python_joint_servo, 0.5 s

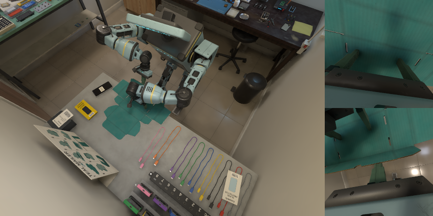R joints 141 21 -101 133 -103 79 -64, 388 -35 904, 38 7 -92, 0 -100 -8, 0. L joints 123 16 -92 85 -84 90 -110, 521 36 865, -8 0 -100, 0 -100 0, 109. Torso joints 341. Base. Camera 840 504 1883, -34 -27 -90, -61 79 -1
right.servo_j([2.454, 0.361, -1.769, 2.325, -1.789, 1.380, -1.121])
right.gripper.move(0.000)
left.servo_j([2.147, 0.275, -1.605, 1.492, -1.472, 1.573, -1.924])
left.gripper.move(0.109)
torso.move(0.341)
base.move(0.000, 0.000, 0.000)

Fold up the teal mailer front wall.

right.servo_j([2.361, 0.564, -1.724, 2.179, -1.713, 1.147, -1.423])
left.servo_j([2.134, 0.274, -1.613, 1.487, -1.469, 1.572, -1.935])
left.gripper.move(0.110)
torso.move(0.339)
